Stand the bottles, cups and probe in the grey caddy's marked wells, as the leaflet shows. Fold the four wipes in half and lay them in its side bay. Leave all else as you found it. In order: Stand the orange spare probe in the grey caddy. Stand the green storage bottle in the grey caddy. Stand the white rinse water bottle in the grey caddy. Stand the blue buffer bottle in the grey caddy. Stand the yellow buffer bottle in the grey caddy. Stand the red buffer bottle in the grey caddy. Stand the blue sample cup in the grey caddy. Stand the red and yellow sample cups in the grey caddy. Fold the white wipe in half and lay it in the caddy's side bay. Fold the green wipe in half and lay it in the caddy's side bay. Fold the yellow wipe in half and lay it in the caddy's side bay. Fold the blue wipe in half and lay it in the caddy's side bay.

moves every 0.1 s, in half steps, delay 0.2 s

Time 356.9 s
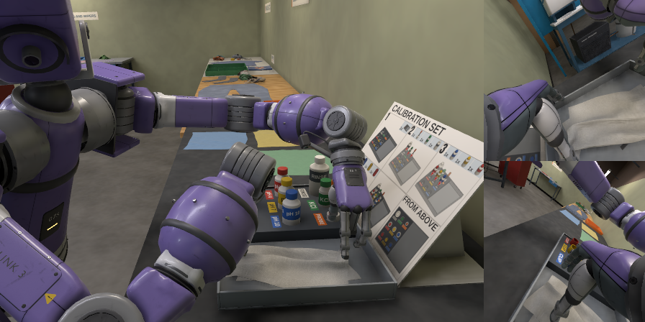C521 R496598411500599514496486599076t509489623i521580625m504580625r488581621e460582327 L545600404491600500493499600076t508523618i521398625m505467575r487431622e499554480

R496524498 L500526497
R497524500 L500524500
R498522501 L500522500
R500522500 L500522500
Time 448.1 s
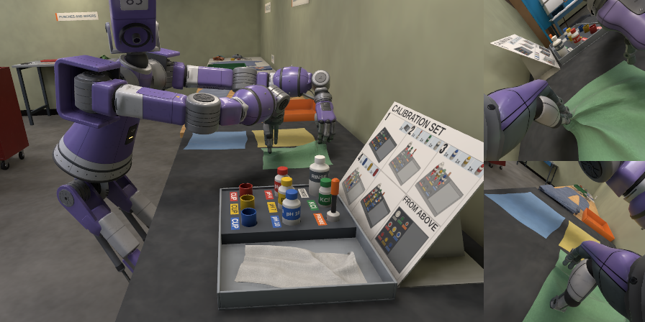C521 R523607568499600500501500600075t515502624i521592626m504592626r487593622e473557493 L571603570500600500495500600000t515456624i523450625m507450625r487453622e502553607

R493508490496502498500
R493508490496502501500
R494508492496502501500
R495510494496502501500
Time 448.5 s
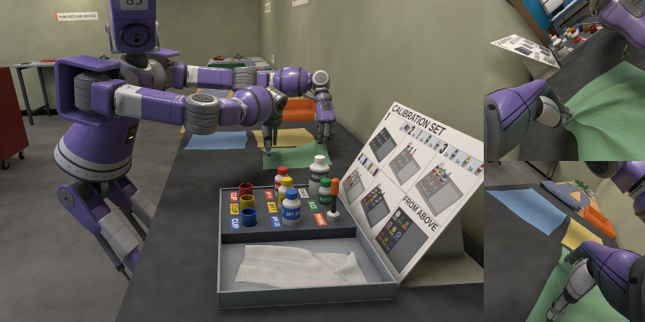C521 R522608566500600497503503600096t515488623i521602625m504606626r487607622e472557491 L571603569500600500495500600000t515456624i523450625m507450625r487453622e502553607

R496512495497502500500
R496514495
R498514497
R500514500
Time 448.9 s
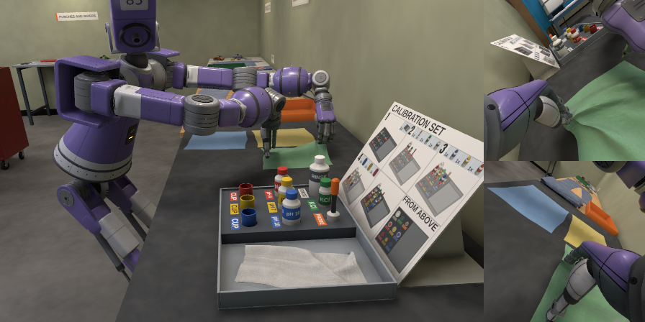C521 R521610564500600494504506600096t515488623i521602625m504606626r487607622e472557490 L571603570500600500495500600000t515456624i523450625m507450625r487453622e502553607

R500514500
R500512500
R500510500
R500510500
